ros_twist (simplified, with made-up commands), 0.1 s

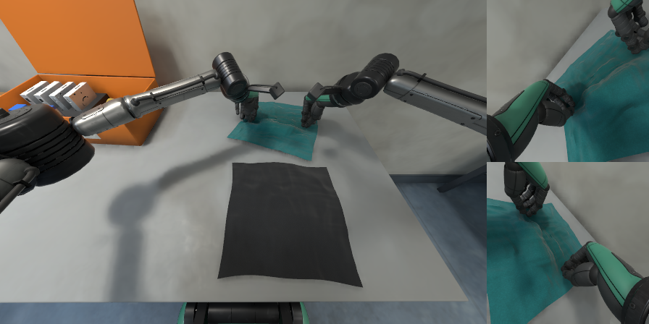R 604 -204 25, 0 0 -100, 97 26 0, 0, tips 14 46 123, 21 53 127, 4 49 124, -13 52 122, -28 54 109. L 643 -20 15, 3 0 -100, -94 34 -3, 0, tips 18 -46 122, 25 -58 126, 4 -50 122, -13 -49 122, -28 -51 109. Base. Head 0 38. Camera 197 0 369, 60 0 -80, 0 -100 0

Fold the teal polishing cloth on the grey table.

right_twist: {linear: {x: -0.010, y: -0.001, z: 0.001}, angular: {x: 0.00, y: -0.01, z: -0.09}}
right_gripper: {position: 0.006}
right_thumb: {thumb_x: 0.002, thumb_y: -0.056, thumb_z: 0.001}
right_index: {index_x: 0.000, index_y: 0.053, index_z: 0.002}
right_middle: {middle_x: 0.001, middle_y: 0.055, middle_z: 0.002}
right_ring: {ring_x: 0.000, ring_y: 0.060, ring_z: 0.000}
right_little: {little_x: 0.000, little_y: 0.036, little_z: 0.000}
left_twist: {linear: {x: 0.000, y: 0.000, z: 0.000}, angular: {x: 0.00, y: 0.00, z: 0.00}}
left_gripper: {position: 0.000}
left_thumb: {thumb_x: 0.000, thumb_y: 0.000, thumb_z: 0.000}
left_index: {index_x: 0.000, index_y: 0.000, index_z: 0.000}
left_middle: {middle_x: 0.000, middle_y: 0.000, middle_z: 0.000}
left_ring: {ring_x: 0.000, ring_y: 0.000, ring_z: 0.000}
left_little: {little_x: 0.000, little_y: 0.000, little_z: 0.000}
cmd_vel: {linear: {x: 0.000, y: 0.000}, angular: {z: 0.00}}
head: {pan: 0.00, tilt: 0.00}
